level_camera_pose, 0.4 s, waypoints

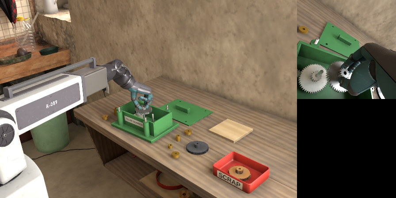R -73 641 1311, 0 100 1, 90 -1 43, 13, tips 15 35 121, 24 64 123, 6 62 123, -8 29 64, -17 31 56. Base. Camera 743, -3 42 91, 100 7 0
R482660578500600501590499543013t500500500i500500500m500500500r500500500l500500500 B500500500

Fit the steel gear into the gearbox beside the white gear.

R482662578500600501590499543000t502521491i498488497m499488494r500500499l500500501
